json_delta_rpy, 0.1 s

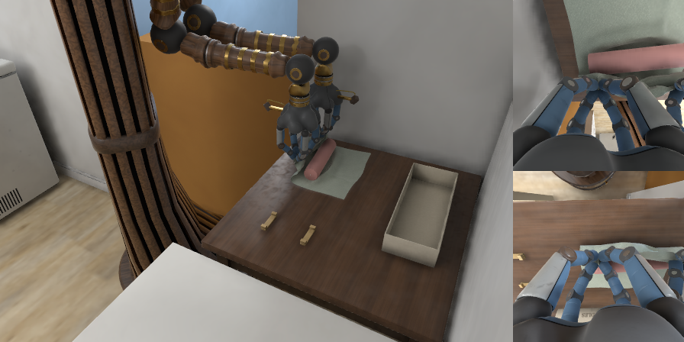R 394 -288 898, 0 0 -100, 100 -5 0, 7, tips 0 -13 177, 13 0 176, 0 13 176, -13 0 176. L 518 -176 897, -1 0 -100, -6 -100 0, 6, tips 0 13 177, 13 -1 177, -1 -12 176, -11 -2 176. Base. Camera -15 -1296 1611, 21 79 -58, 96 -28 -4

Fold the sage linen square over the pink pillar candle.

{"right": {"position": {"x": 6.2, "y": -8.0, "z": 0.2}, "grip": 0.00}, "left": {"position": {"x": 6.2, "y": -7.9, "z": 0.1}, "grip": 0.00}}
